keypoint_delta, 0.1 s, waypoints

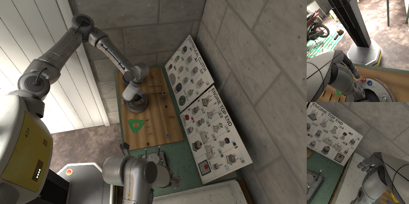R 31 730 169, 0 100 0, 100 0 7, 104, tips 9 -10 133, 25 112 135, 7 113 135, -11 113 131. L -119 940 670, 6 97 22, 60 -21 77, 0, tips 18 -39 122, 19 -62 123, 7 -48 69, -11 -46 60. Base. Camera 1041, 2 82 57, 100 -2 0

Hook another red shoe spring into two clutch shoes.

R500499499500500501500500501 L506440501486499504490501492t499502500i499498500m500500506r500503508 B500500499
